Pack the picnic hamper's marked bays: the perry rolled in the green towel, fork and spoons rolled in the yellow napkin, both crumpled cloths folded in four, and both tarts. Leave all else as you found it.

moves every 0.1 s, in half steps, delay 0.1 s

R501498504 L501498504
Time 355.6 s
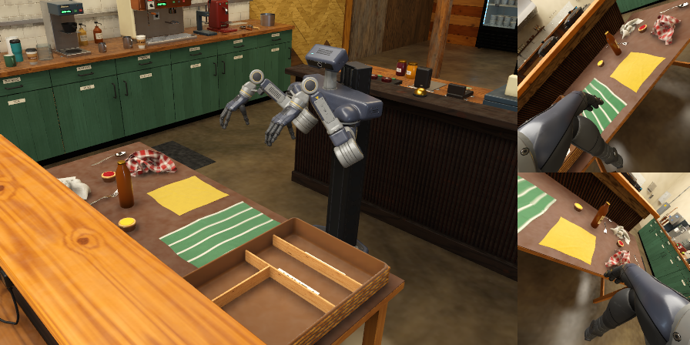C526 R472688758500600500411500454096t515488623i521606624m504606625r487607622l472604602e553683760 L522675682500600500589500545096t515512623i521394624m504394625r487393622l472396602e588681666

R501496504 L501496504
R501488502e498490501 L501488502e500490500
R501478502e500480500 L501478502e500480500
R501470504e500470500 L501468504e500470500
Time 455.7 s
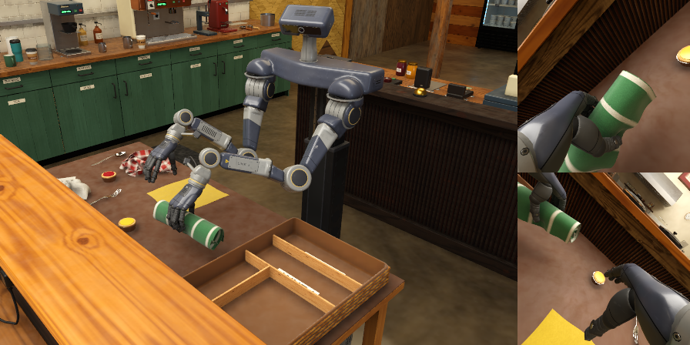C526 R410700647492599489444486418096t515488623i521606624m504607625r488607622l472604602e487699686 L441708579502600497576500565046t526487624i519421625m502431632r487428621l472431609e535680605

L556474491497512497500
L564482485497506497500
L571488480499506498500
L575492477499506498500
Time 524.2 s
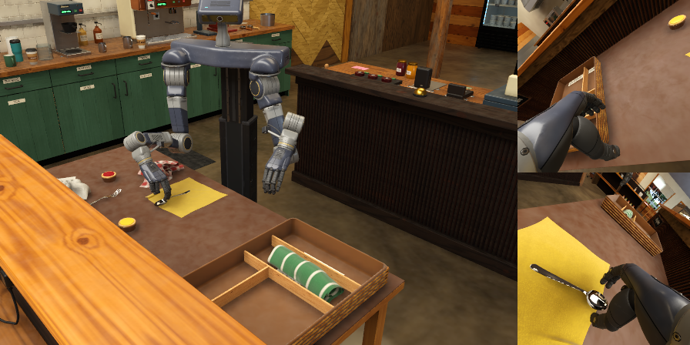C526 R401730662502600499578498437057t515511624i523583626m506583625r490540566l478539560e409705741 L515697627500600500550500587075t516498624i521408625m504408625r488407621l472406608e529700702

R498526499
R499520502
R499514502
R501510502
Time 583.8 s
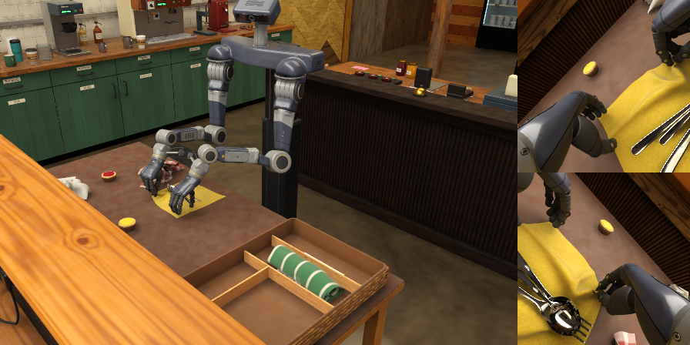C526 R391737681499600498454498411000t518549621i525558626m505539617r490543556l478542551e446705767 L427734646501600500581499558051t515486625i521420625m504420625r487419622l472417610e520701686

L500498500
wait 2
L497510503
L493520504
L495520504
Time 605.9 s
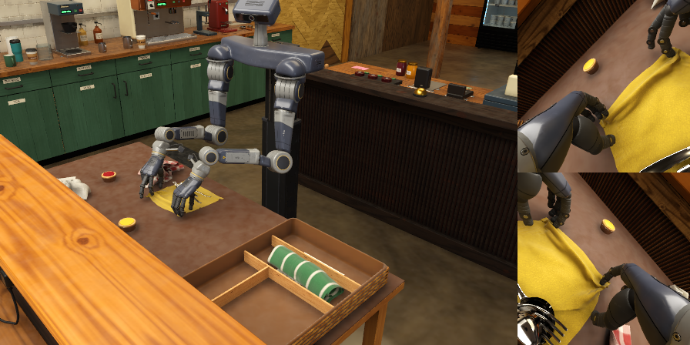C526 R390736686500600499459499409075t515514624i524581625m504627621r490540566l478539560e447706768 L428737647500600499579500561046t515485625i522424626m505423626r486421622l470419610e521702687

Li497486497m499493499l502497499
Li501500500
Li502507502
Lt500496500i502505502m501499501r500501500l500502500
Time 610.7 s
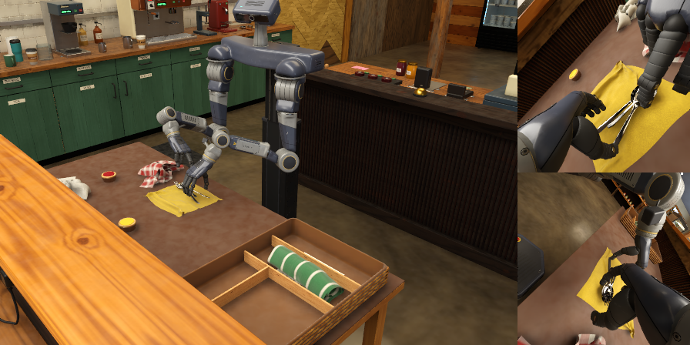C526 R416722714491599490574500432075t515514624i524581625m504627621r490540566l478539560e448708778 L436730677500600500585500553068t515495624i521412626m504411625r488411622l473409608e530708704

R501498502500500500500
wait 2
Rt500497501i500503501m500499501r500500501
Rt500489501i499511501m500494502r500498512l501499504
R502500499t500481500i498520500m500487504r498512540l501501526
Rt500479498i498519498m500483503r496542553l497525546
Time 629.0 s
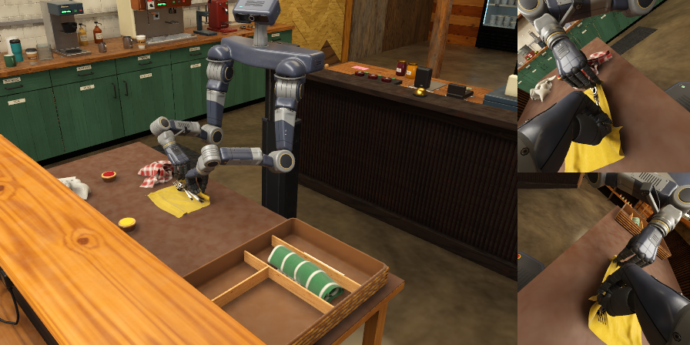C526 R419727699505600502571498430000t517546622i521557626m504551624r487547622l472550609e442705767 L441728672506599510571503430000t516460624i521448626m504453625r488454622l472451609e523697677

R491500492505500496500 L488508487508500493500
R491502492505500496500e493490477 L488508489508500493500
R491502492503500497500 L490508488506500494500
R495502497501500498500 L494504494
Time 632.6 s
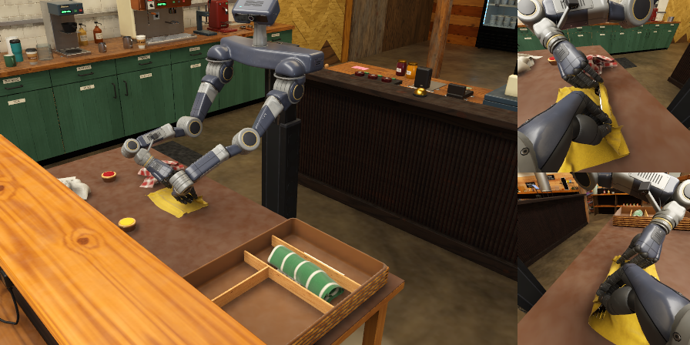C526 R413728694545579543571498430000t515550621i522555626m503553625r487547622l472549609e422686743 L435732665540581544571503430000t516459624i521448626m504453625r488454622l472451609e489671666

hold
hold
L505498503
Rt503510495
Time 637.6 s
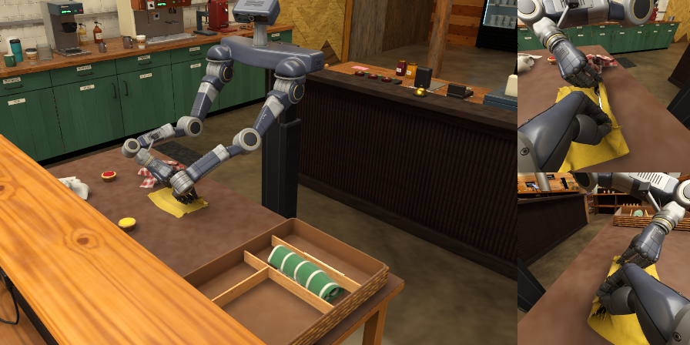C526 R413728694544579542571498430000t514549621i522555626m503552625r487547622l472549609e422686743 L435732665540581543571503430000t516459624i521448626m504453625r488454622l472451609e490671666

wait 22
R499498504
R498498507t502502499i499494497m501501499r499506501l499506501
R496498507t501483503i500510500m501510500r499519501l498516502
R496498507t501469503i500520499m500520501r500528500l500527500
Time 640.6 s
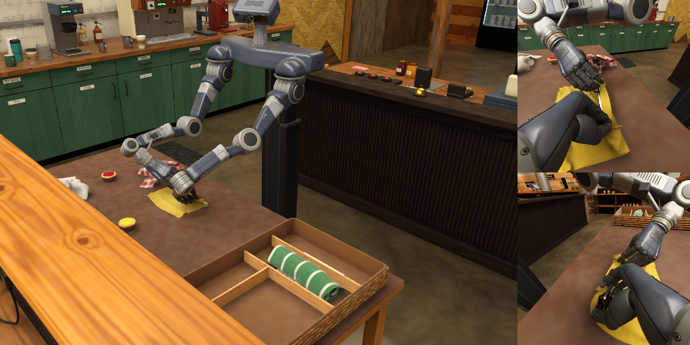C526 R412728696544579542571498430046t515516624i521576625m504577625r487576622l472577610e421686744 L435732665540581543571503430000t516459624i521448626m504453625r488454622l472451609e490671666

R497498505
R497498505
R498498507
R498496507
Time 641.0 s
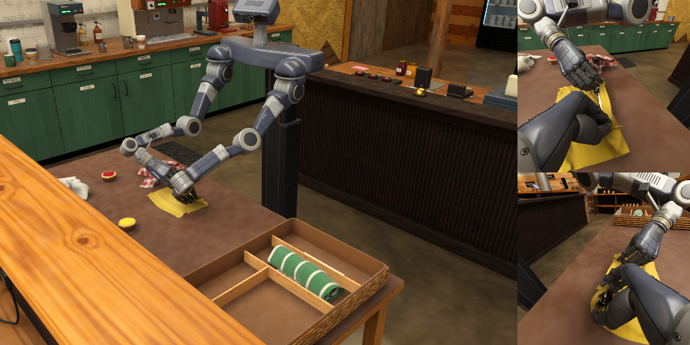C526 R411728696544579542571498430047t515516624i521578625m504578625r488578622l472580609e421686744 L435732665540581543571503430000t516459624i521448626m504453625r488454622l472451609e490671666

R499490504490500509500e498514520
R503482503481500518500e510530533
R506480505479500521500e519532530
R506480505479500521500
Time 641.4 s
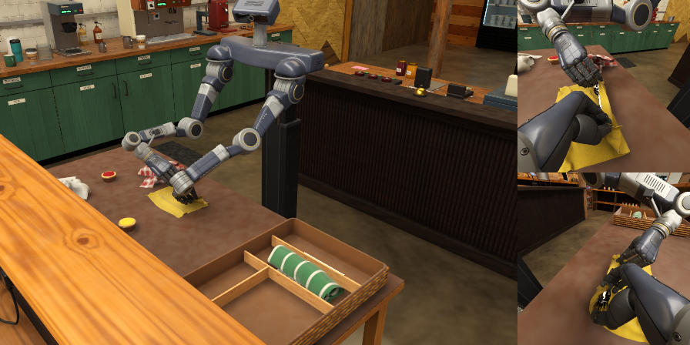C526 R410726697537586535571498430047t515516624i521578625m504578625r488578622l472580609e422690749 L435732665540581543571503430000t516459624i521448626m504453625r488454622l472451609e490671666

R503488503487500512500
hold
R500500500
hold
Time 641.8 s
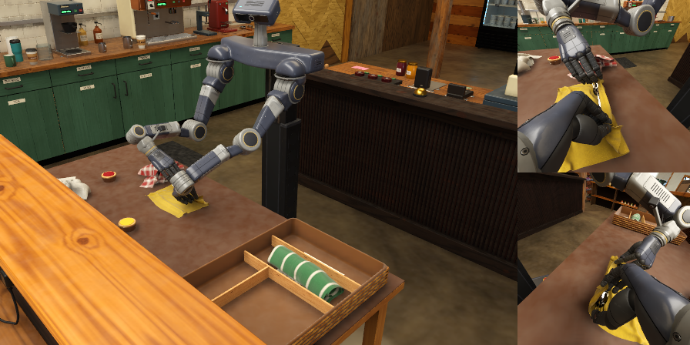C526 R410724697530591528572498430047t515516624i521578625m504578625r488578622l472580609e425693752 L435732665540581543571503430000t516459624i521448626m504453625r488454622l472451609e490671666

hold
hold
R493502504502500499500
R483504505
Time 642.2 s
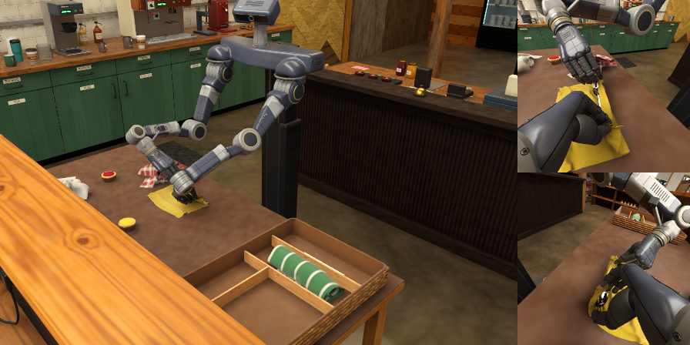C526 R409724697530591528572498430047t515516624i521578625m504578625r488578622l472580609e424693752 L435732665540581543571503430000t516459624i521448626m504453625r488454622l472451609e490671666

R478506503503500497500
R478506503503500497500i500499500
R482506503501500498500
R487508504501500498500
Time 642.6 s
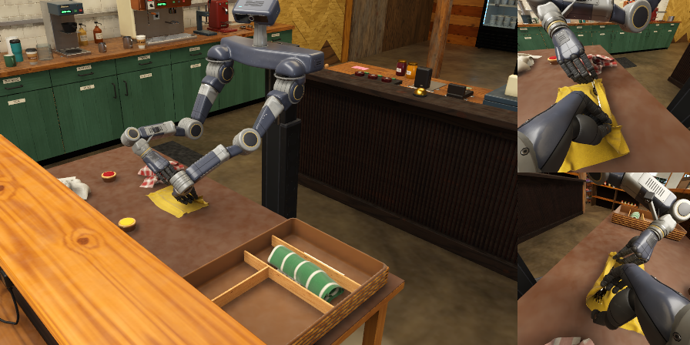C526 R405726697532590530571498430047t515516624i521578625m504578625r488578622l472580609e421691751 L435732665540581543571503430000t516459624i521448626m504453625r488454622l472451609e490671666

R488508502502500499500
R490508501502500499500
R488508502502500499500
R488508502501500498500
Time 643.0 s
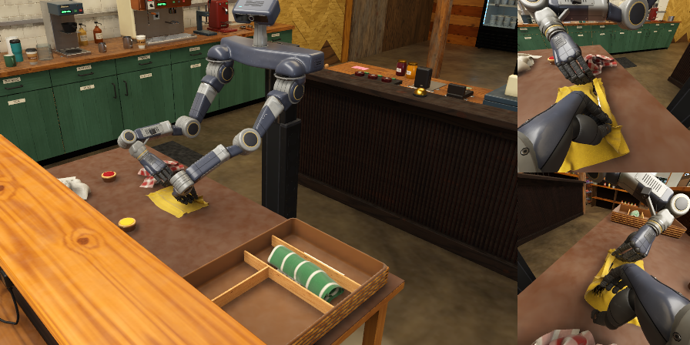C526 R402728697534589532571498430047t515516624i521578625m504578625r488578622l472580609e418688750 L435732665540581543571503430000t516459624i521448626m504453625r488454622l472451609e490671666

hold
R501500502
hold
hold
hold
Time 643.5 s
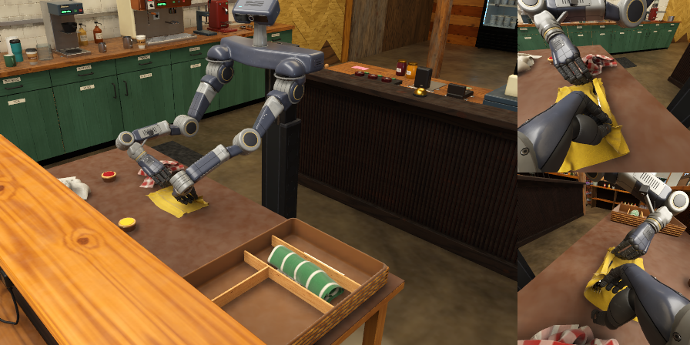C526 R400729697535588532571497430047t515516624i521578625m504578625r488578622l472580609e417687749 L435732665540581543571503430000t516459624i521448626m504453625r488454622l472451609e490671666

hold
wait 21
L505498503t505463478i497525488m501510494r500498500
L506498500t503479489i499510495m500498498r499491501l499492501
L508498500t500507499i500488500m499482501r498473503l498479501
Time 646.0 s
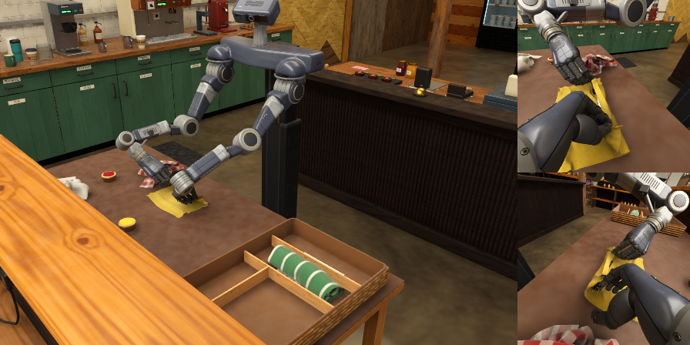C526 R400729697535588532571497430047t515516624i521578625m504578625r488578622l472580609e417687749 L435732665540581543571503430000t516459624i521448626m504453625r488453622l472451609e490671666

L506496498t499524501i499477500m499470502r499475500l500473500
L506498498t499529502i498478500m500475501r501483499
L506498500t499520501i499484499r502492498l502490499
L508498500t500507500r501495499l501495499
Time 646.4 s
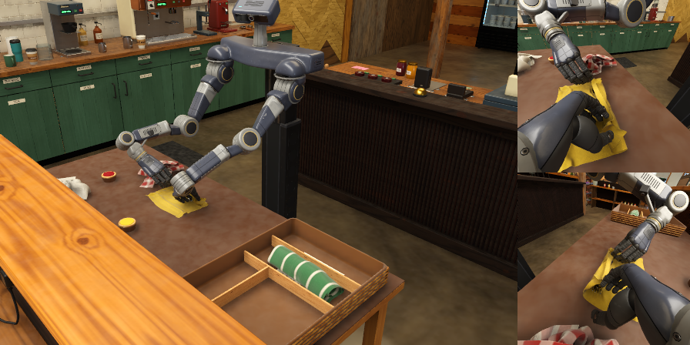C526 R401729697534588532571497430047t515516624i521578625m504578625r488578622l472580609e417687749 L436732664540581543571503430036t515478624i521428626m504426626r486427623l471424610e489671666

R502496501501500502500 L508496500t500501500
R501488502497500505500 L506496500
R501480504492500509500 L506498500
R502476506490500509500 L506498500i500501500
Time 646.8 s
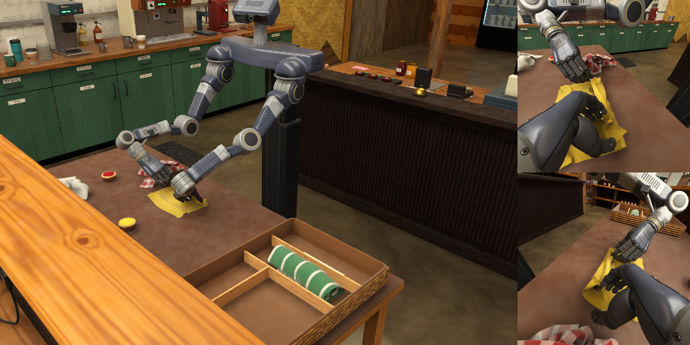C526 R400728697533589531571498430047t515516624i521578625m504578625r488578622l472580609e417687749 L437732663540581543571503430048t515485624i521422625m504422625r487422622l472420609e490671666

R502476506490500509500 L506496500
R508478506488500510500 L496490501
R517480509489500512500 L487482504498500501500
R519484509491500511500 L490480507494500506500
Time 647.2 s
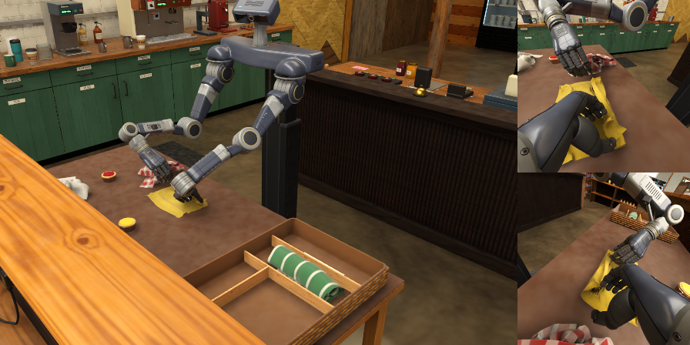C526 R401723698525594523572498430047t515516624i521578625m504578625r488578622l472580609e422693753 L436731662540581543571503430047t515485624i521423625m504422625r487422622l472419609e488668666

R517486507490500509500 L500482508489500512500
R518486505490500507500 L504482507488498514500
R521484506490502509500 L504480507484498515500
R517484509491502511500 L502480508484500515500e543526495
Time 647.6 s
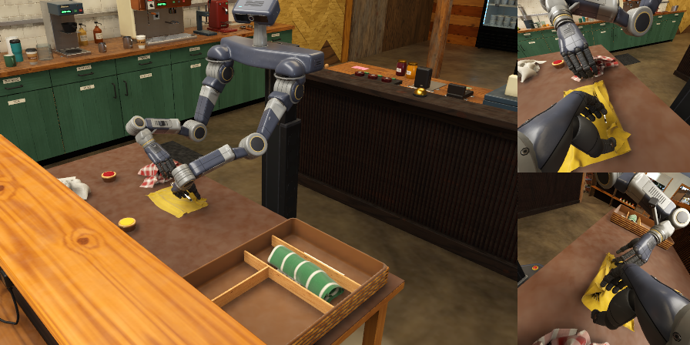C526 R404720699519597516572498430047t515516624i521578625m504578625r488578622l472580609e425696756 L434728663533586538572503430047t515485624i521423625m504422625r487422622l472419609e497676665

R511492507494500506500 L500486508490500509500e524510495
L501494504
R500500500
hold
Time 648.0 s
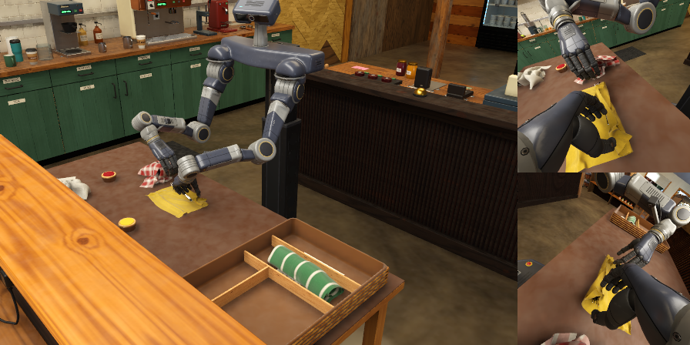C526 R406718700514598511571498430047t515516624i521578625m504578625r488578622l472580609e428698758 L434725664527591530572502430047t515485624i521423625m504422625r487422622l472419609e504680664

hold
hold
R503498503
hold
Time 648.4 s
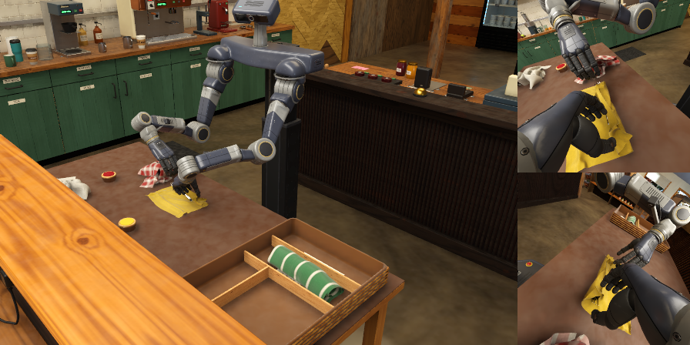C526 R406718700514598511571498430047t515516624i521578625m504578625r488578622l472580609e428698758 L434725664527591531572502430047t515485624i521423625m504422625r487422622l472419609e504680664

hold
R503498503498500501500t500499500i500501500m500501500r500501500 L503498503499500502500t500501500i500499500m500499500r500499500l500499500
R512498507495500506500t500496500i500504500m500504500r500504500l500504500 L510496512492500509500t500504500i500496500m500496500r500495500l500496500
R522498510492500509500 L518496519485500513500r500496500
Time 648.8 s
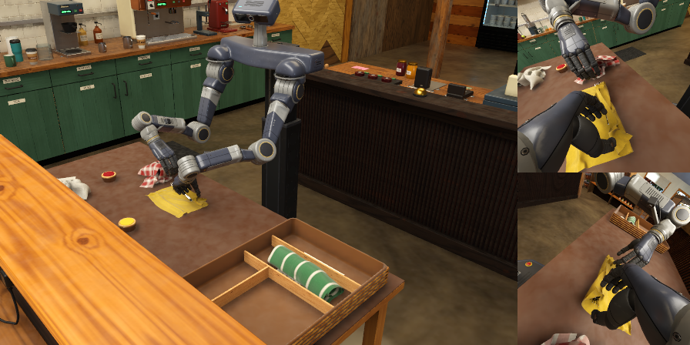C526 R407718700513599510571498430048t515515624i521578625m504579625r488579622l472581609e428698758 L435725664526592529572502430048t515485624i521422625m504422625r487421622l472419609e504681664

R527498513489500512500 L522494523484500515500
R527498513489500512500 L522492525484500517500
R526498511490500509500 L520494523482500518500
R526500511490500509500 L520496523482500516500
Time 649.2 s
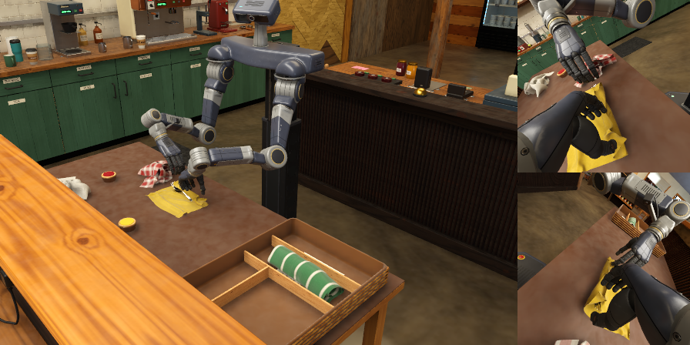C526 R412718702505600503571498430054t515512624i521581625m504582625r488582622l472584609e434702763 L439724668514598517571502430055t515488624i521419625m504418625r487418622l472416609e515689668

R526504511490500509500 L523500527484500515500
R527506513492500507500 L523504528486500515500
R527508513494500506500 L526506530485500513500
R527510513495500506500 L526506530486500515500
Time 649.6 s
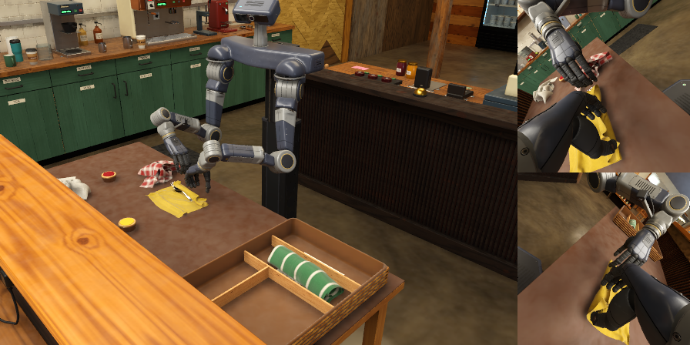C526 R417719704499600496571498430054t515512624i521581625m504582625r488582622l472584609e440705770 L443725674502600505571502430055t515488624i521419625m504418625r487418622l472416609e524697676

R524510511494500506500 L524508530486500515500
R522510512494500506500 L523508527487500512500
R515518508 L514514519492500507500
R505526503 L504522507
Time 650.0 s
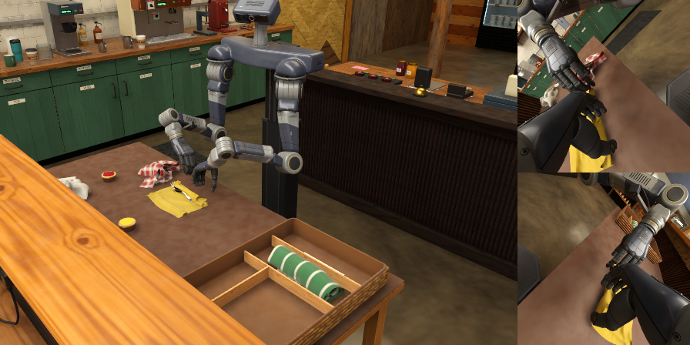C526 R422722706494599491571498430054t515512624i521581625m504582625r488582622l472584609e445707776 L447727679492599494571502430055t515488624i521419625m504418625r487418622l472416609e532704689

R500530500 L501526502500500500500
R498528499 L499526498
R489516493 L490516488
R478504484 L480504481
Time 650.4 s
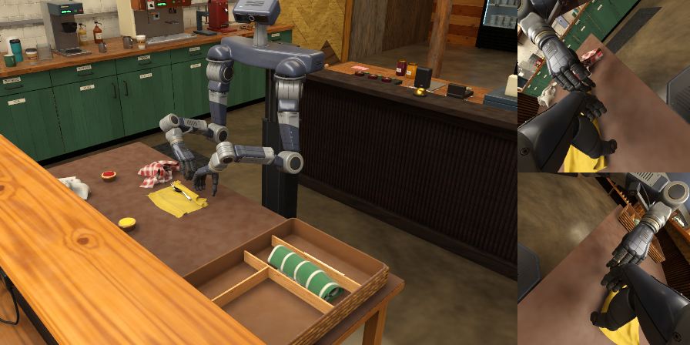C526 R422728706494600492572498430054t515512624i521581625m504582625r488582622l472584609e447708779 L447732679492599494572502430055t515488624i521419625m504418625r487418622l472416609e533705693

R471500480 L476500476
R469500480 L475500474
R471500480 L477500473
R473498481 L478498475
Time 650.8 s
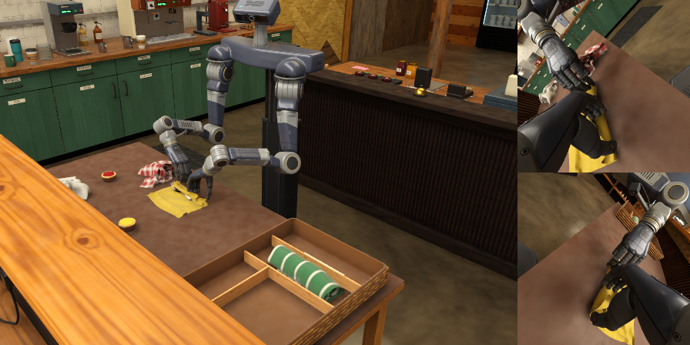C526 R415728701495600492572498430054t515512624i521581625m504582625r488582622l472584609e443707774 L441733673492599494571502430055t515488624i521419625m504418625r487418622l472416609e529702686

R473498481 L478498475
R471500481 L476500476
R471500481 L478502477e485480471
R474500483 L480502477
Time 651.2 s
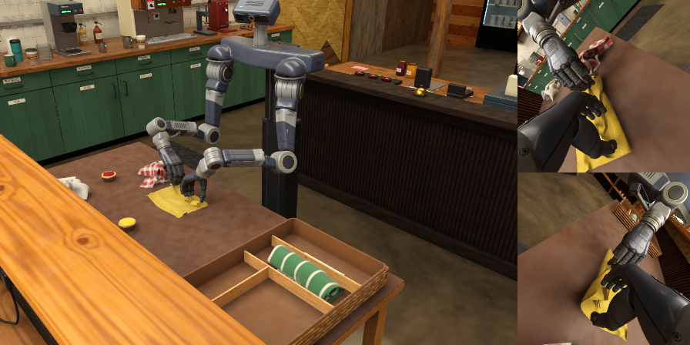C526 R409729696495600492572498430054t515512624i521581625m504582625r488582622l472584609e439705769 L436733667492599494571502430055t515488624i521419625m504418625r487418622l472416609e525699680

R474500485 L480502477
R474500485 L481502479
R476500484 L483500480
R478502482 L485498479
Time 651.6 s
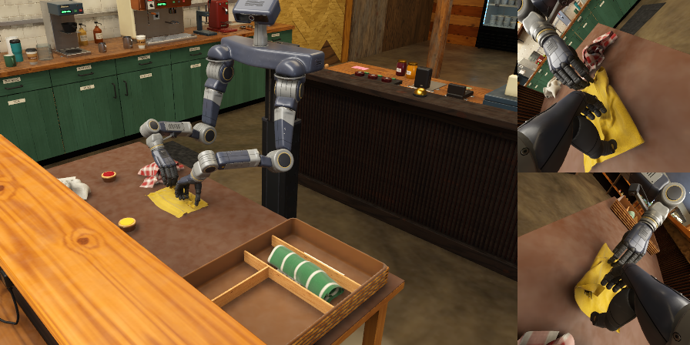C526 R403729692495599492571498430054t515512624i521581625m504582625r488582622l472584609e434702764 L432734662492599494571502430055t515488624i521419625m504418625r487418622l472416609e522695675

R480504481 L487498479
R480502481 L487496479
R478492477 L483484478
R477480472 L480472475
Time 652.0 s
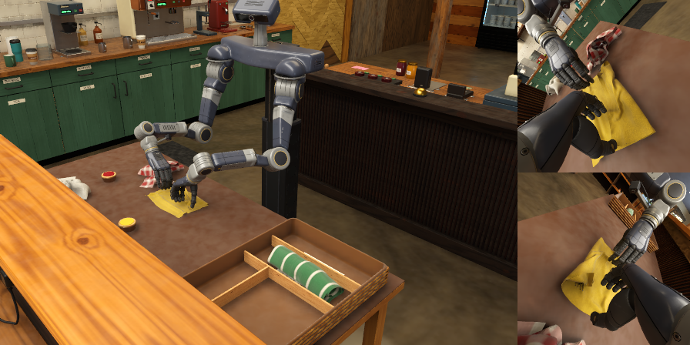C526 R398729687495600492572498430054t515512624i521581625m504582625r488582622l472584609e430700760 L428733656492599494571502430055t515488624i521419625m504418625r487418622l472416609e518692671

R476476470 L479468473
R477478472 L480468475
R487486483 L489480485
R497494497 L497492497
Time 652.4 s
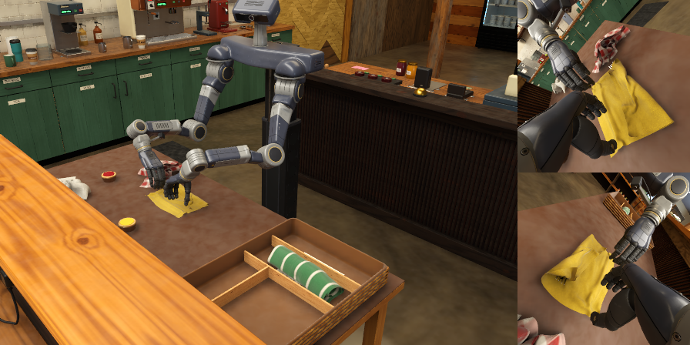C526 R392725681494599492571498430054t515512624i521581625m504582625r488582622l472584609e425694754 L423727650492599494571502430055t515488624i521419625m504418625r487418622l472416609e512686666

hold
hold
R498512488502500499500 L490510495501500498500
R492526473505500496500 L478522488505500494500
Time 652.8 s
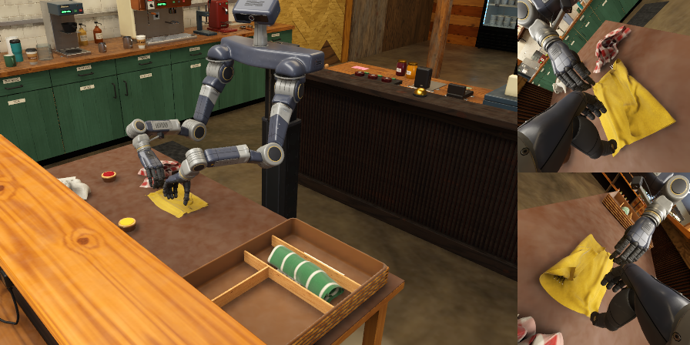C526 R392725680494599492571498430054t515512624i521581625m504582625r488582622l472584609e424694754 L423727650492599494571502430055t515488624i521419625m504418625r487418622l472416609e512685666

R490532466506500494500 L470526484506500494500
R491532469506500494500 L473526485506500494500
R495530483 L485528492
R498528494 L495528497
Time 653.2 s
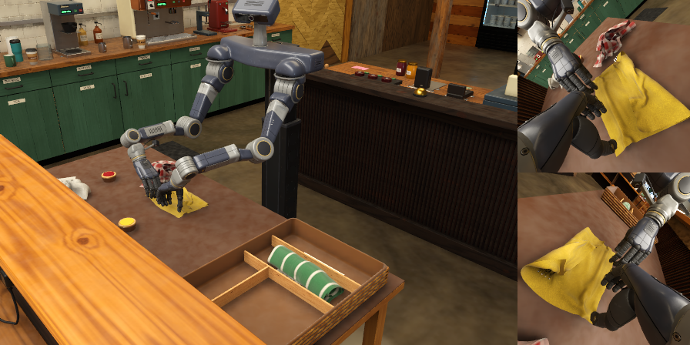C526 R390733673499600497571499430054t515512624i521581625m504582625r488582622l472584609e420688748 L417733647497600499571502430055t515488624i521419625m504418625r487418622l472416609e502679664

R502518499 L501520502
R502508499 L502508501
R502506501 L502506501
R501504502
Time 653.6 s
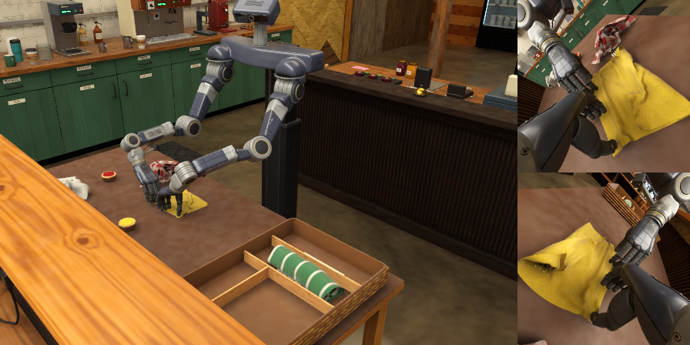C526 R390737673498600497571499430054t515512624i521581625m504582625r488582622l472584609e419687747 L416737646496600499571502430055t515488624i521419625m504418625r487418622l472416609e500679665

R501502502 L502506501
hold
hold
R502502499t500509500i500492500m500491500r500492500l501492500 L501506504t500490500i500508500m500509500r500508500l500509500
R504502499t500513500i500488500m500488500r500488500l501488500 Lt500487500i500512500m500512500r500512500l500512500
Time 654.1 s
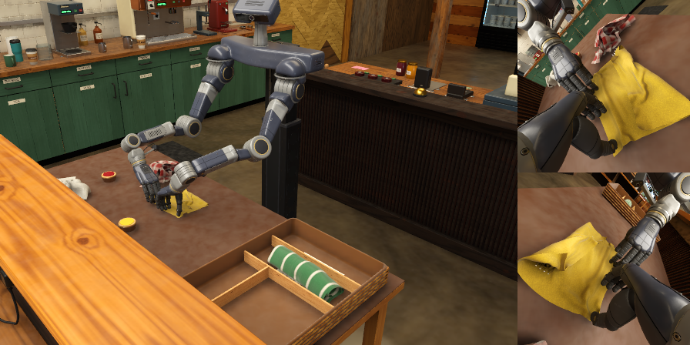C526 R390737673498600497571499430054t515512624i521581625m504582625r488582622l472584609e419687747 L416737646496600498572501430055t515489624i521419625m504419625r487418622l472416609e499678665

R506502498i500488500m500488500r500488500l500489500 L500506506i500512500m500512500r500512500l500512500
R506502498t500511500m500495500l500490500 L500506506t500488500m500506500r500506500l500505500
R506502498t500503500i500495500m500495500r500495500l500496500 L498506509t500489500i500504500m500506500r500506500l500505500
Rt500504500i500496500m500496500r500496500l500497500 Lt501493498i500503499m500503499r500506500l500506500
